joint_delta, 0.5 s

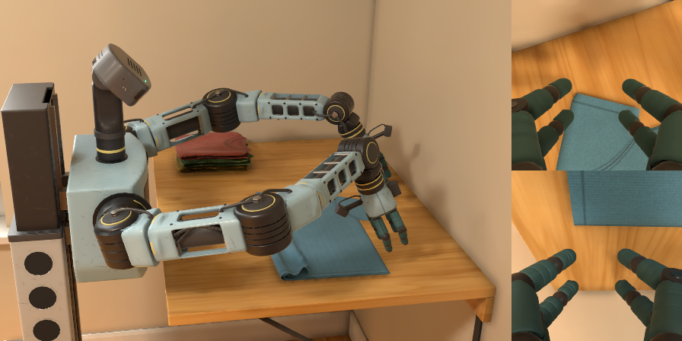R joints 104 26 -92 70 -97 81 135, 648 -143 78, 41 0 -91, 1 100 0, 39, tips 19 -27 131, 19 28 131, -19 28 131, -19 -28 131. L joints 106 19 -102 49 -80 63 -80, 719 135 84, 50 -19 -85, -35 -94 0, 48, tips 19 32 131, 19 -32 131, -19 -32 131, -19 32 131. Torso joints 464. Base. Camera 102 -1474 835, 16 90 -39, 98 -17 1

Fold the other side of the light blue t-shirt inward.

R483498494499495488503501t500500500i500500500m500500500r500500500 L468492517470519493409502t500501500i500500500m500500500r500501500 B500500500
